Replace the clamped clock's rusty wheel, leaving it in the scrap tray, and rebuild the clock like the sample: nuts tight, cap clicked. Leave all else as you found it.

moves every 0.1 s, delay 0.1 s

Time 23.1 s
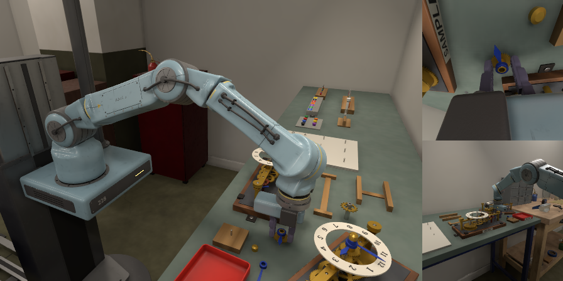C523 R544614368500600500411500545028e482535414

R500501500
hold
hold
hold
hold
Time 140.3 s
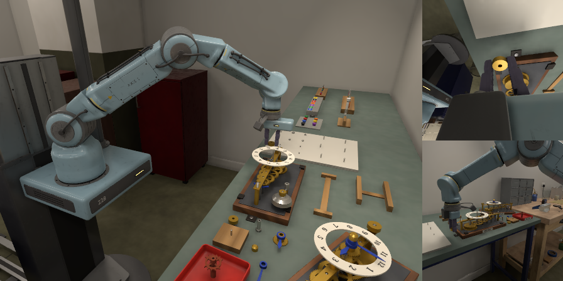C523 R553600470500600499594500465023e480518452

R504480474500461501500
R504483472500458501500
R505485472500457500500
R504488474500460500500
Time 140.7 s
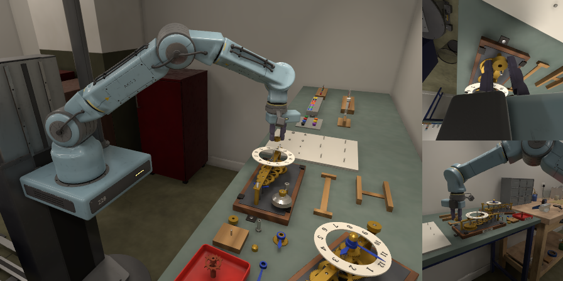C523 R555592459500600500598500521023e479516443

R503491477500465501500
R502499485500477501500
R501507493500489500500
R501507498500495500500
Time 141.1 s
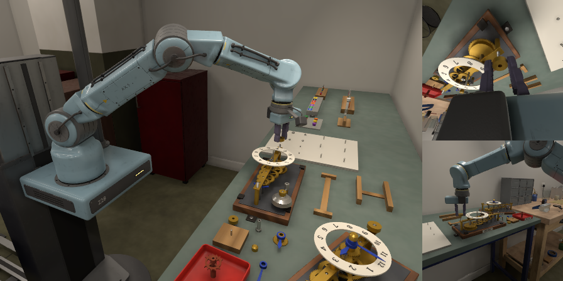C523 R556590451500600500580500560023e479517436

hold
hold
R500500500
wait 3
R500501500
R499503500
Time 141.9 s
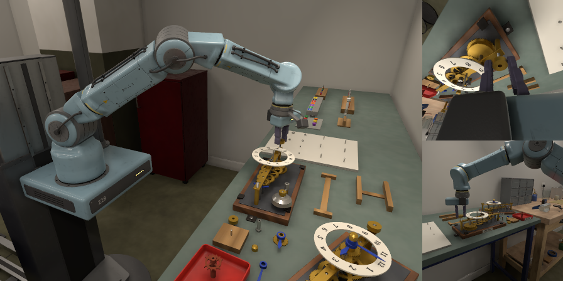C523 R556591451500600500579500562023e479518435

R499505500
R500506500
R500506500
R500506500
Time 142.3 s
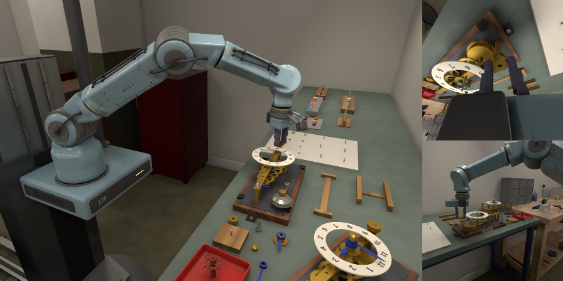C523 R556593451500600500579500562023e479518435

R500504500
hold
hold
R499502502500522500500
R499502504500544500500
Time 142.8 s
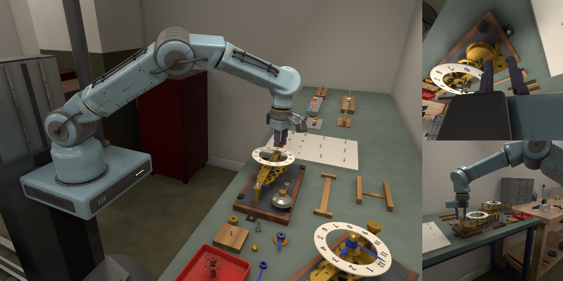C523 R556594451500600500579500562023e480519435

R499501505500552499500
R500501505500553499500
R501501505500554499500
R502501505500555499500
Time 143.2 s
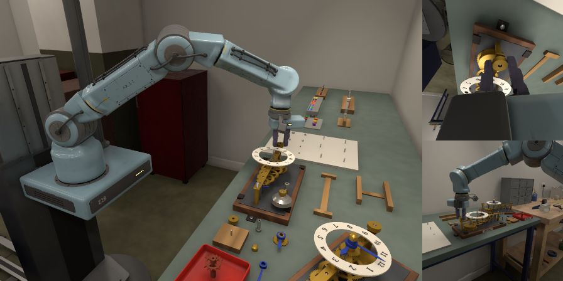C523 R555594453500600500600500496023e479517440

R503501504500556499500
R504501503500555499500
R505501503500555499500
R505501502500555500500
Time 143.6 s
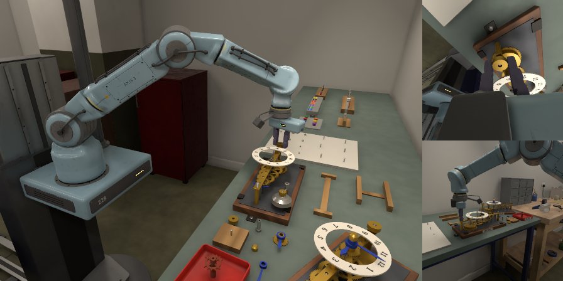C523 R557594455500600500564500423023e480517447

R506500501500556500500
R506500499500556499500
R506500498500557499500
R505500497500558500500
